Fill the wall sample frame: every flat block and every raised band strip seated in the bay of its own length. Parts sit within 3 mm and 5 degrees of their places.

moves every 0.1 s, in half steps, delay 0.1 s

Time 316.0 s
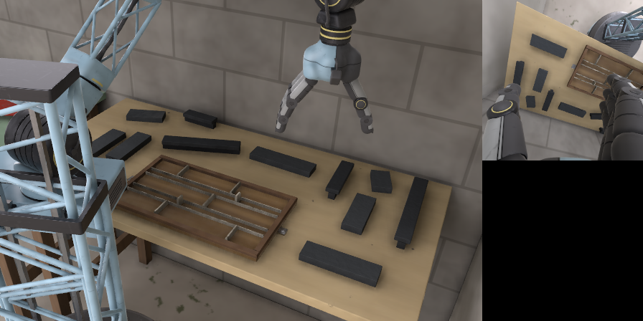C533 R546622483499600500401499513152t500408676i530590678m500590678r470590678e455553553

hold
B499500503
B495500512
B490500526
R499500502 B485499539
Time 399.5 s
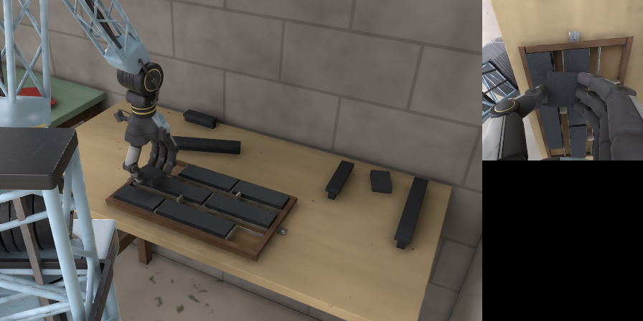C533 R448685521501600503556497583049t500462676i530535678m500534678r470534678e410521464

R595500435500494497500
R595500435499494499500
R595500435499494499500e535500494
R595500435499494499500
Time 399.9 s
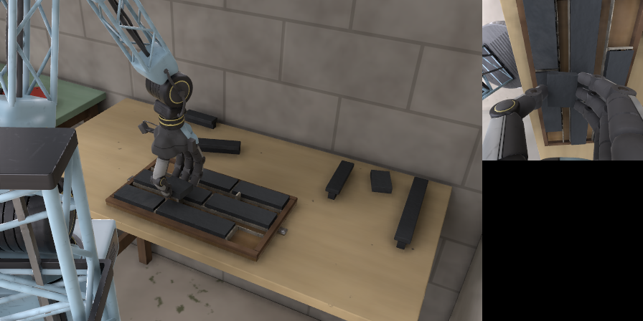C533 R467685507501600503552497585049t500462676i530535678m500534678r470534678e418520461

R592500435499494499500
R595500435499496499500
R595500435499494499500
R595500435499494499500
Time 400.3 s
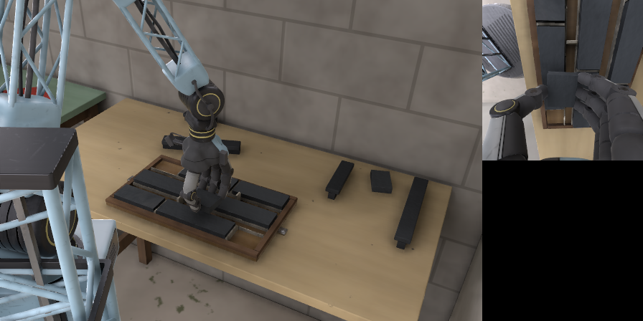C533 R485685494500600503548497587049t500462676i530535678m500534678r470534678e428521460

R595500435499494499500
R589504438500496497500
R578508447501496499500
R556512459500496500500e536516517
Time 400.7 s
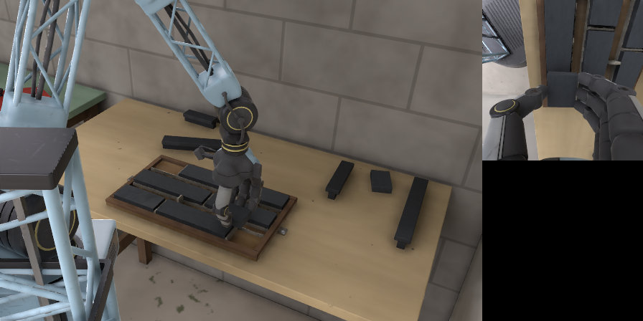C533 R503686482500600503545497589049t500462676i530535678m500534678r470534678e438523459

R536518476e523516529
R514520491e513514528
R503516497
R500508500
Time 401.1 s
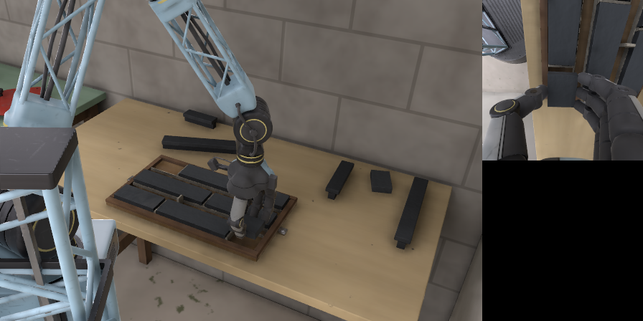C533 R508690478500600503544497590049t500462676i530535678m500534678r470534678e442526464

hold
R500500500e495502509
hold
hold
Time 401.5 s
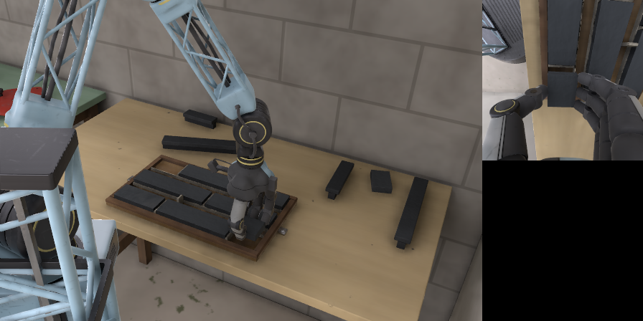C533 R508690479500600503544497590049t500462676i530535678m500534678r470534678e442526465

hold
hold
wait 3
R496504499
R494510497
